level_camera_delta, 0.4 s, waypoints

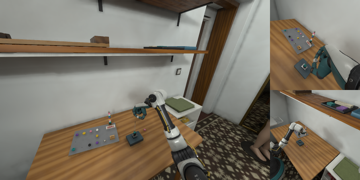R 31 433 513, -17 97 -20, -75 0 66, 5, tips 18 32 106, 18 60 108, 7 44 67, -10 41 60, -21 40 54. Base. Camera 628, 1 40 92, 100 -3 0

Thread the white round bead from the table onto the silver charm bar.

R497505504500500500497t500501499i500497499m500501499r500500500l500501500 B500500500
